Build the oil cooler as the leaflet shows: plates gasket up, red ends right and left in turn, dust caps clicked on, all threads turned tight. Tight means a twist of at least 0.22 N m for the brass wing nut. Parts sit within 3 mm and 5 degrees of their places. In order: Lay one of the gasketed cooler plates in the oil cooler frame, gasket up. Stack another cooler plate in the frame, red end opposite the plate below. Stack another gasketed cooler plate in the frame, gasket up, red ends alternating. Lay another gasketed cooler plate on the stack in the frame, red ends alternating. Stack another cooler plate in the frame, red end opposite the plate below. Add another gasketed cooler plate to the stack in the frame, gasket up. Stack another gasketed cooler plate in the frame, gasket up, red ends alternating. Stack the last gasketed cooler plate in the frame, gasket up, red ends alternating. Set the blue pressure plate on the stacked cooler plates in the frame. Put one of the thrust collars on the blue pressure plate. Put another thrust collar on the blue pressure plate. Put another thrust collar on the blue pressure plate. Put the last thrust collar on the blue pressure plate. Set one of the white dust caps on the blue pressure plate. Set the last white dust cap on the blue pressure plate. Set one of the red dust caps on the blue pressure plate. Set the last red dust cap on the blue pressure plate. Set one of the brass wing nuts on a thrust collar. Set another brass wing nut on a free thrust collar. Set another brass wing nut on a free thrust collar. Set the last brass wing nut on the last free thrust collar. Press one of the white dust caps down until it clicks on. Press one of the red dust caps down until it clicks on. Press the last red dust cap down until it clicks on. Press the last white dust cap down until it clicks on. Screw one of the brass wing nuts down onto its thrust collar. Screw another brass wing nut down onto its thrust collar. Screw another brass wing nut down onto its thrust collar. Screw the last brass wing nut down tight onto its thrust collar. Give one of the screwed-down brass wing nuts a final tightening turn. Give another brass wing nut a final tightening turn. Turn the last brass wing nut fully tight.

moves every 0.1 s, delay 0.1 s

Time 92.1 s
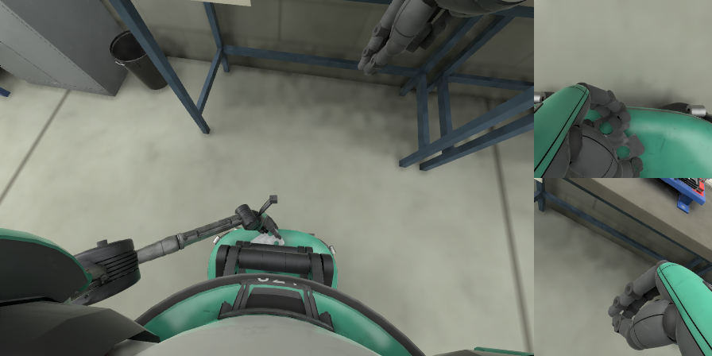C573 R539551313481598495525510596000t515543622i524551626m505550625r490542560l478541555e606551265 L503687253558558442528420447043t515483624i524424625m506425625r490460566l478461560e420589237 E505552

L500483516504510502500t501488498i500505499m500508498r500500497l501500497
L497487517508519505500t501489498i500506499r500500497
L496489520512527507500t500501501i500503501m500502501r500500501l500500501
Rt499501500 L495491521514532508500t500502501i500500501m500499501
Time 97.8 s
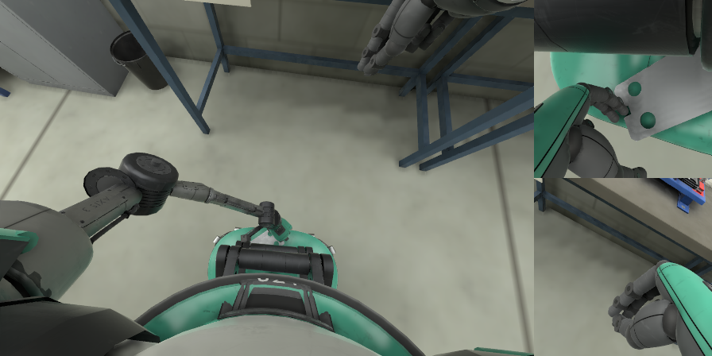C573 R539551313481598495525510596000t515544622i524551626m505550625r490542560l478541555e606551265 L502691258484595526437470572067t515494624i524412625m506413626r490460566l478461559e439578276 E505552

L497499504
L494499508
L492500510
L491500511
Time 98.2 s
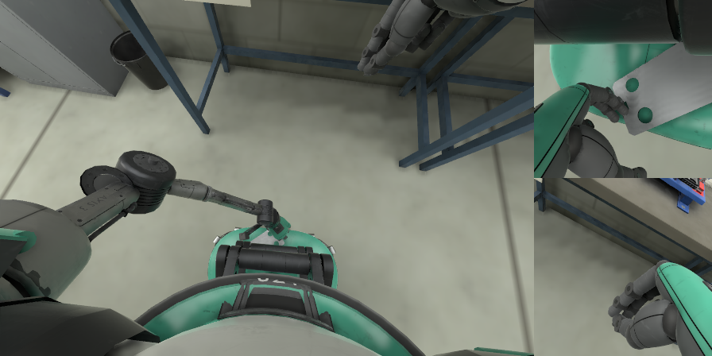C573 R539551313481598495525510596000t515544622i524551626m505550625r490542560l478541555e606551265 L500691261484595526437470572067t515494624i524411625m506413626r490460566l478461559e438577277 E505552

L490501512
L490501511i499503501
L489501511i499504501
L489501510i500506501
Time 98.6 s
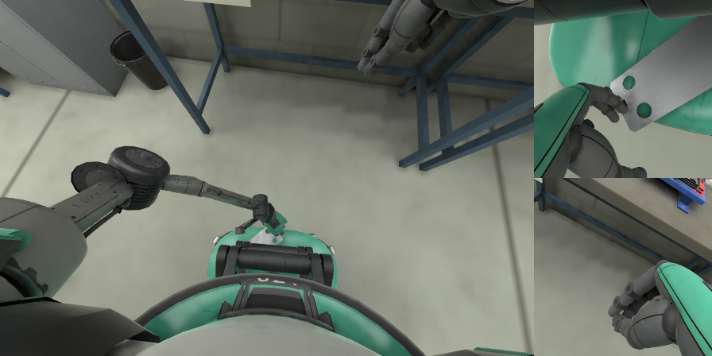C573 R539551313481598495525510596000t515544622i524551626m505550625r490542560l478541555e606551265 L497691264485595525437471572068t515494624i524409625m506413626r490460566l478461559e436576278 E505552

L492502507
Li500506500
hold
Li500506500
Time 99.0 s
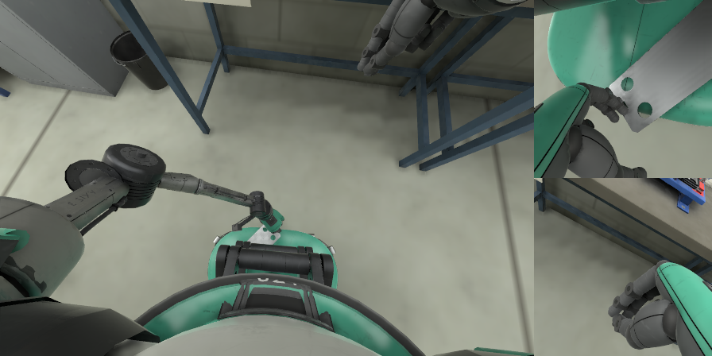C573 R539551313481598495525510596000t515544622i524551626m505550625r490542560l478541555e606551265 L495691266485595526437471572066t515494624i523412625m506413626r490460566l478461559e434575279 E505552

L499501501
L499501502
L496501504
L492501507
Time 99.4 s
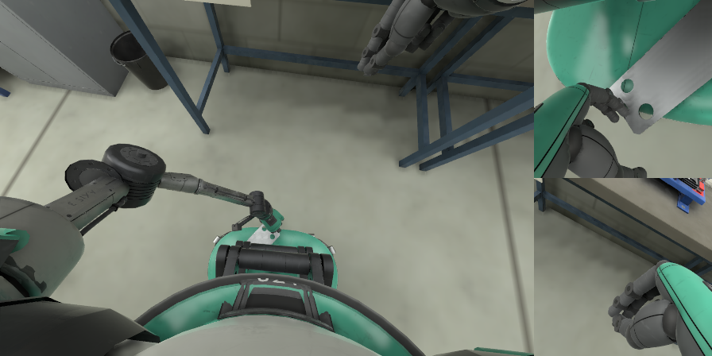C573 R539551313481598495525510596000t515544622i524551626m505550625r490542560l478541555e606551265 L494691267485595526437470572066t515494624i524414626m506413626r490460566l478461559e434575279 E505552

L490501508i500502500
L490501507
L490500507
L500500500500500500500i501501500
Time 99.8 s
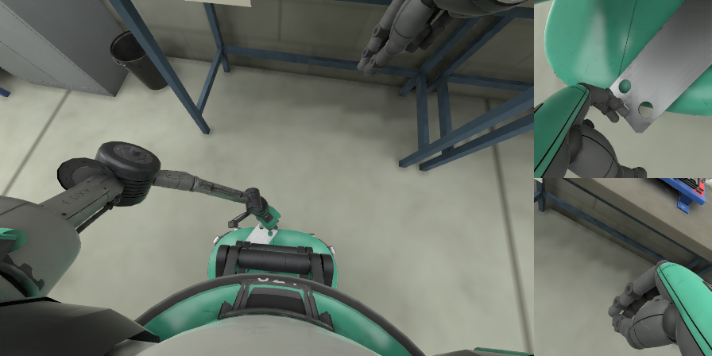C573 R539551313481598495525510596000t515544622i524551626m505550625r490542560l478541555e606551265 L490691270484595526437470572066t515494624i523414625m506413626r490460566l478461559e431574280 E505552

hold
Li500499500
Li500498500
hold
Li500501500m500501500
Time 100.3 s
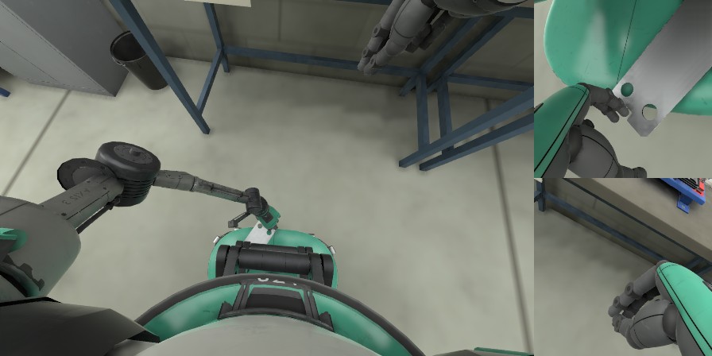C573 R539551313481598495525510596000t515544622i524551626m505550625r490542560l478541555e606551265 L492691269485595526437470572066t515494624i524414625m506413626r490460566l478461559e432574280 E505552

L500499500t500495500i500505500m500505500
L500498500
L496497497t500490500i500505500m500505500
L490496492501500500500t500495500i500505500m500505500
L485497489t500496500i500505500m500506500
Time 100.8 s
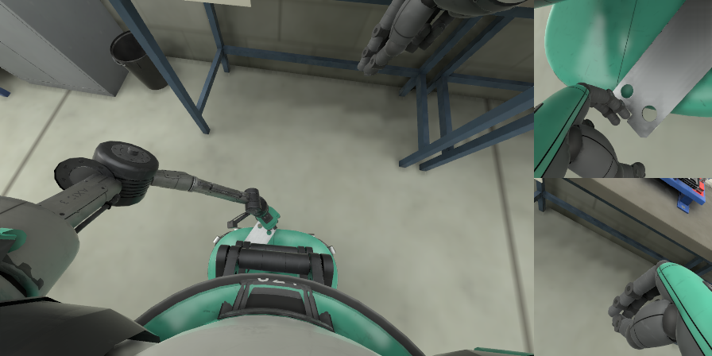C573 R539551313481598495525510596000t515544622i524551626m505550625r490542560l478541555e606551265 L491690268485595526437470572053t515487625i524419625m506418626r490460566l478461559e431574280 E505552

L484497488t500497500i500505500m500506500
L484499489t500496500
L484500489t500499500i500501500
Rm500499500 L484500488t500494499i499504499m500503499r500500499l501500499
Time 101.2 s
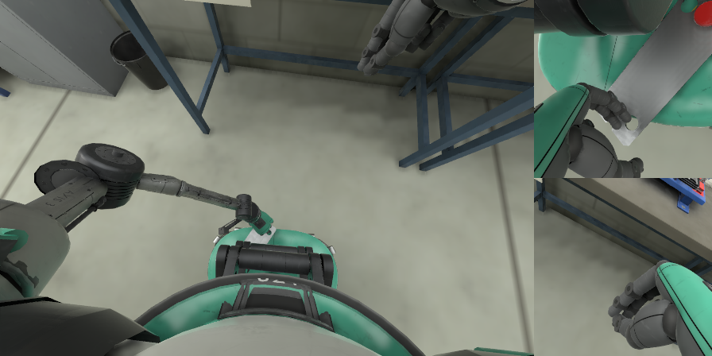C573 R539551313481598495525510596000t515544622i524551626m505550625r490542560l478541555e606551265 L483689263485595527437470572043t515483625i524425626m506425626r490460566l478461559e423573278 E505552

L484500488t500499500i500501500m500500499r500500501l501500500
Rt500500499 L484500489m500499500r500500501
Rm500499499 L485501489i500498500r500500501
L488502492i500499500
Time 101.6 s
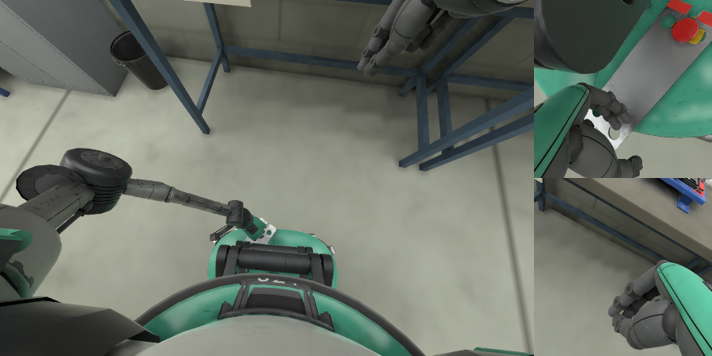C573 R539551313481598495525510596000t515543622i524551626m505550626r490542560l478541555e606551265 L476690259485595527437470572042t515482624i524426625m506425625r490460566l479461559e418572275 E505552

L494502495i500499500
L498502499t500506500i500494500m500494500
Lt500511500i500489500m500489500
L500500500t500511500i500489500m500489500
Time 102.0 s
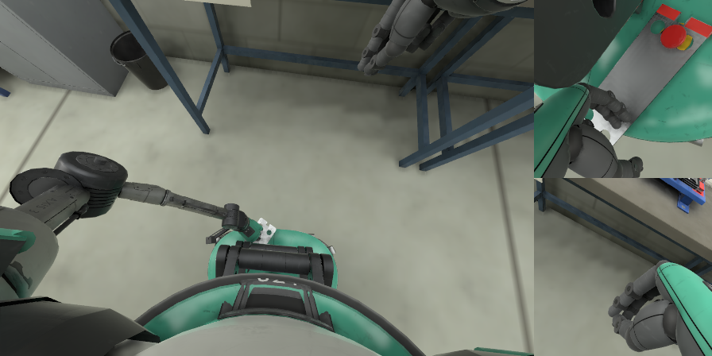C573 R539551313481598495525510596000t515543622i524551625m505550625r490542560l478541555e606551265 L475691258484595527437470572052t515486625i524420625m506420626r490460566l479461559e417573275 E505552

Rt499501500
hold
Li500497500
hold
Li500497500
hold
Li500497500
Rm500499499
L499500502
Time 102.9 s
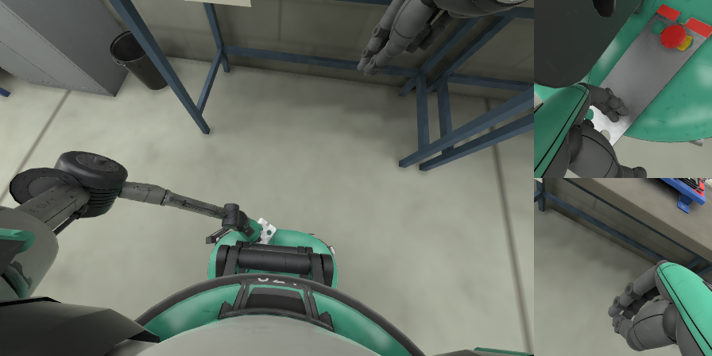C573 R539551313481598495525510596000t515543622i524551625m505550625r490542560l478541555e606551265 L475690258485595527437470572066t515494624i524413625m506413625r490460566l479461559e417573275 E505552

Rt499501500 L497500505i500497500
L495501508
L494501508
L493501509501500501500i500501500
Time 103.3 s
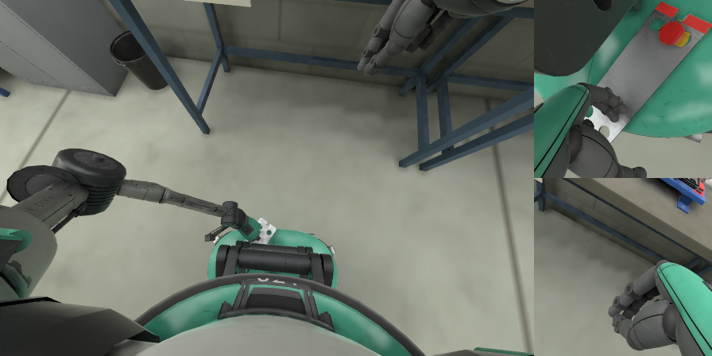C573 R539551313481598495525510596000t515543622i524551625m505550625r490542560l478541555e606551265 L473690260485595526437470572068t515494624i524410625m506413625r490460566l479461559e417571276 E505552

L493501509i500502500
L493501509e497498500
L494501509i500503500e496499498
L494501509e496499498
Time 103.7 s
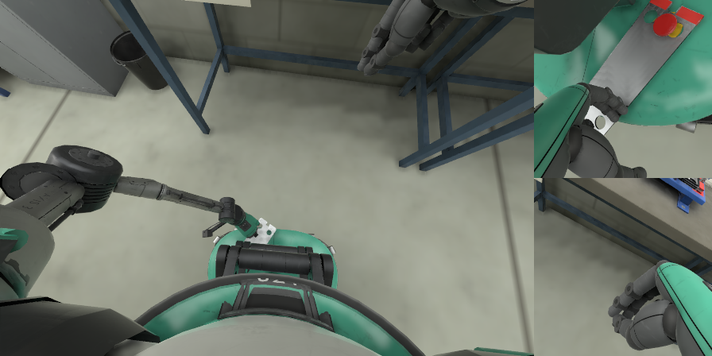C573 R539551313481598495525510596000t515543622i524551625m505550625r490542560l478541555e606551265 L471690263484595527438469572067t515494624i524412625m506413625r490460566l479461559e415570276 E505552

L494500508
L494500507
L494500507
L494500508
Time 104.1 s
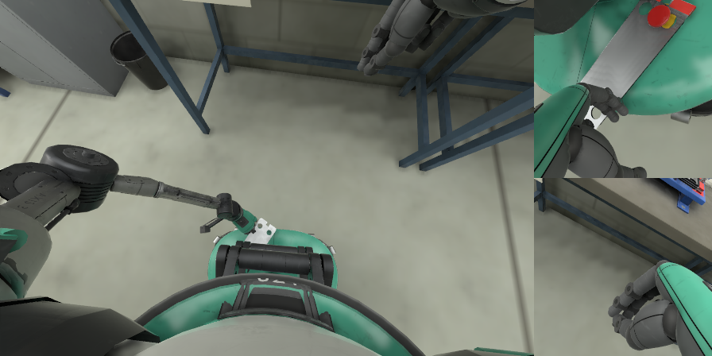C573 R539551313481598495525510596000t515543622i524551625m505550625r490542560l478541555e606551265 L468691266484595527438469572066t515494624i524413625m506413625r490460566l479461559e415569277 E505552

L494499508
L494499508
L494500507e496499499
L495500506e496500498
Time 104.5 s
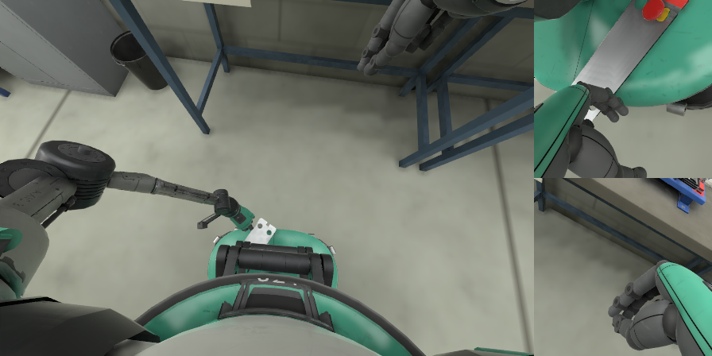C573 R539551313481598495525510596000t515543622i524551625m505550625r490542560l478541555e606551265 L466690270484595527438469572066t515494624i524413625m506413625r490460566l479461559e414568277 E505552

hold
hold
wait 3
L501500499
hold
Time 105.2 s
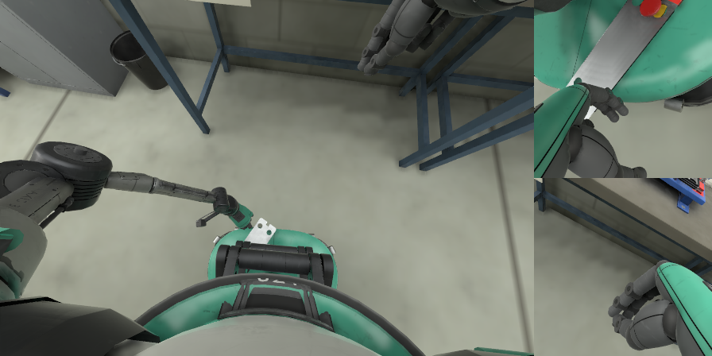C573 R539551313481598495525510596000t515543622i524551625m505550625r490542560l478541555e606551265 L465690270484595527438469572066t515494624i524413625m506413625r490460566l479461559e413568277 E505552

L500500499
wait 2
L501499499i500501500m500501500
L506496497t500495500i500506500m500505500
L512492494t500493500i500508500m500508500
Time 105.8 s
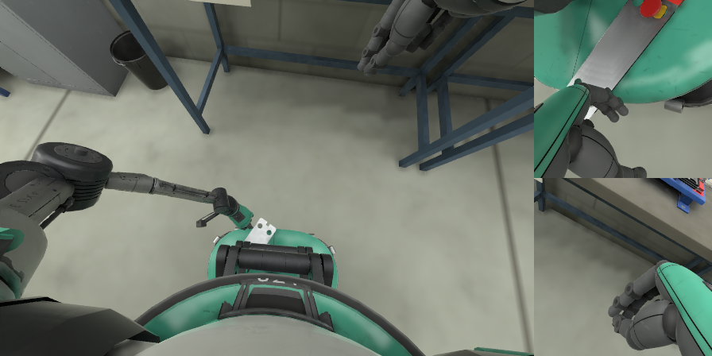C573 R539551313481598495525510596000t515543622i524551625m505550625r490542560l478541555e606551265 L466690270484595527438469572066t515494624i524413625m506413626r490460566l479461559e413568277 E505552

L517492491t500489500i500511500m500511500
L520495489t500489500i500506500m500506500
L523498488t500490500i500505500m500505500
L524499487t500496500i500505500m500505500
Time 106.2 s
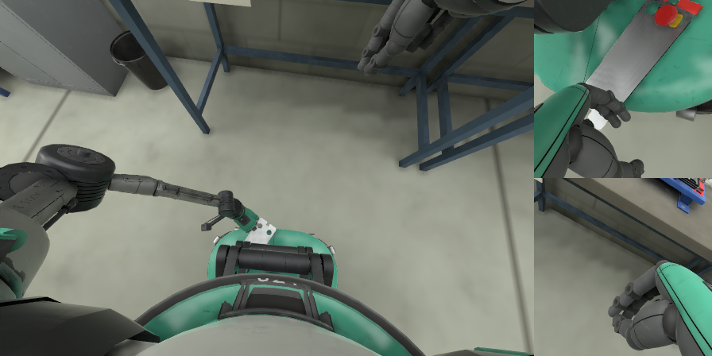C573 R539551313481598495525510596000t515543622i524551625m505550625r490542560l478541555e606551265 L473688266484595527438469572044t515482625i524424625m506423626r490460566l479461559e415570276 E505552

Rt499501500 L525499487t500497500m500505500
L525499487t500495500i500506500m500507500
L525500487t500496500
L525500487t500495500i500505500m500506500
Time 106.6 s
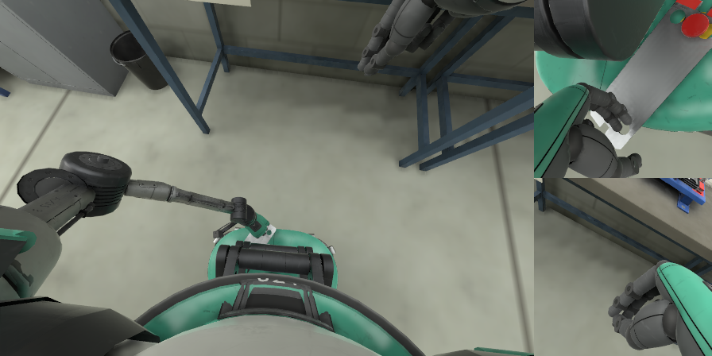C573 R539551313481598495525510596000t515543622i524551625m505550625r490542560l478541555e606551265 L483688261484595527438469572032t515477625i524430625m506430626r490460566l479461559e421575274 E505552

L524501486t500495500i500505500m500506500
L524503487t500495500i500505500m500506500
L521505489t500495500i500505500
L517505492t500495499i500502500m500503499r500500499e517506498
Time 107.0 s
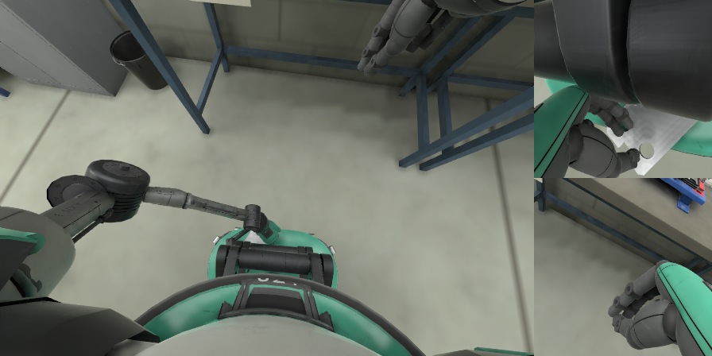C573 R539551313481598495525510596000t515543622i524551625m505550625r490542560l478541555e606551265 L494689255484595527438469572020t515471625i524436625m506437626r490460566l479461559e429579272 E505552

L510506495t500498500i500502500m500500499
L503506498
Lm500499500
L500501500t500503500i500497500m500497501
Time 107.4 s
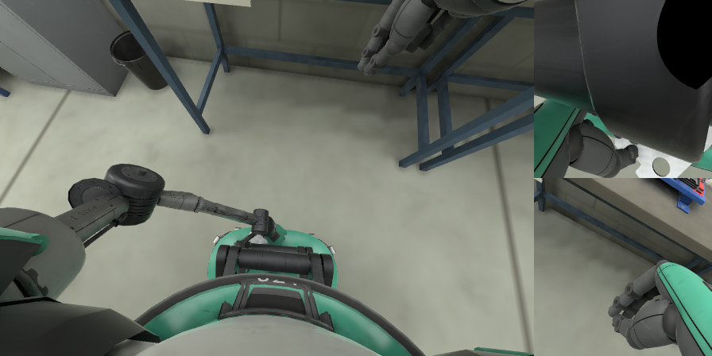C573 R539551313481598495525510596000t515543622i524551625m505550625r490542560l478541555e606551265 L497691253484595527438469572015t515468625i524438625m506438625r490460566l479461559e432581271 E505552

Lt500509500i500491500m500491501
Lt500514500i500486500m500486500
Lt500517500i500483500m500483500
Lt500518500i500482500m500483500
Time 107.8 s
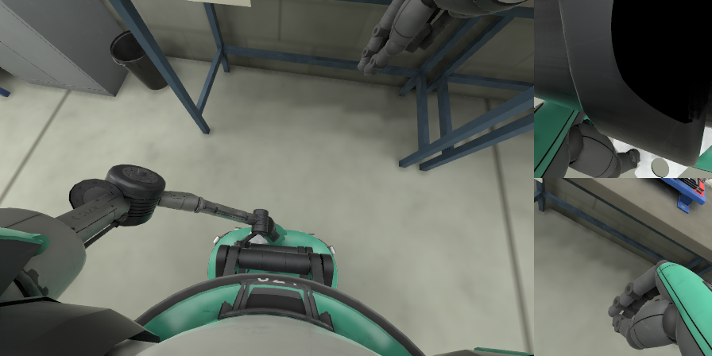C573 R539551313481598495525510596000t515543622i524551625m505550625r490542560l478541555e606551265 L497691253484595527438469572036t515478625i524428625m506427625r490460566l479461559e432581271 E505552

Li500483500
Li500492500
hold
L500500500i500497500m500499500
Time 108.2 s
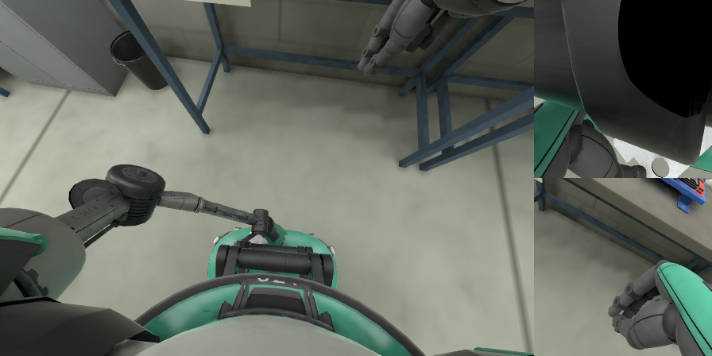C573 R539551313481598495525510596000t515543622i524551625m505550625r490542560l478541555e606551265 L497691253484595527438469572065t515494625i523414625m506413625r490460566l479461559e432581271 E505552

hold
Li500496500
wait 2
L497500502i501496500
Rt500501500 L494500503
L493500504
L492500504
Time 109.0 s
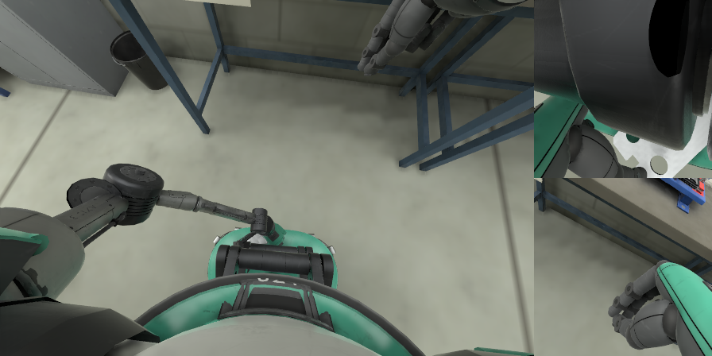C573 R539551313481598495525510596000t515543622i524551626m505551625r490542560l478541555e606551265 L496691254484595527437469572068t515494625i524410625m506413625r490460566l479461559e431580272 E505552

L492500505i500501500
L492501504
L492501504i500503500
L492501504
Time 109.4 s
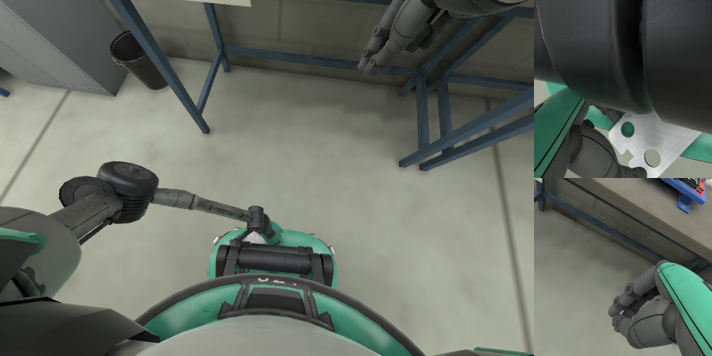C573 R539551313481598495525510596000t515544623i524551626m505551625r490542560l478541555e606551265 L493691256484595527437469572068t515494625i524409625m506413625r490460566l479461559e429579273 E505552

L491500503i500504500
L491500503i500504500
L491500502
L490500502i500503500
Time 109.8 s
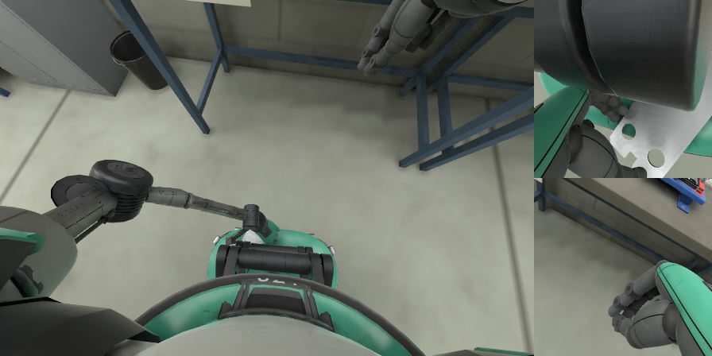C573 R539551313481598495525510596000t515544623i524551626m505551625r490542560l478541555e606551265 L489691257484595527437469572067t515494625i524412625m506413625r490460566l479461559e426578273 E505552

L490500501
L489501501i501502500
L489501501
L489501501
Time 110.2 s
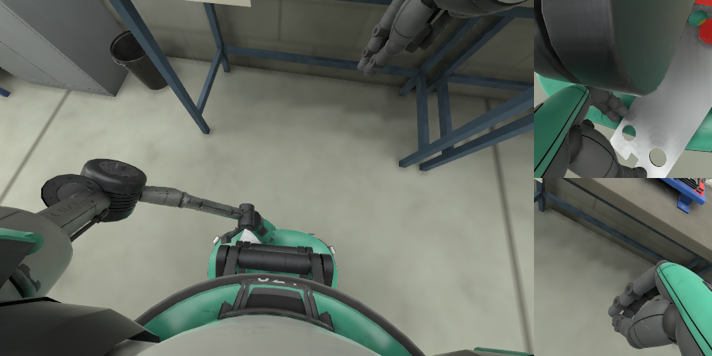C573 R539551313481598495525510596000t515544623i524551626m505551625r490542560l478541555e606551265 L485691258484595527437469572066t515494625i523414625m506413625r490460566l479461559e423577273 E505552

L489501501
L489501501
L489500501i501500501
L500500500500500500500
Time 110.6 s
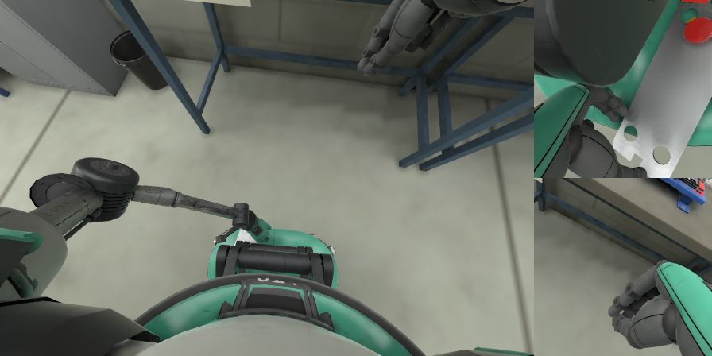C573 R539551313481598495525510596000t515544623i524551626m505551625r490542560l478541555e606551265 L481691258484595527437469572066t515494625i523414625m506413625r490460566l479461559e420575273 E505552

hold
hold
Li500499500
hold
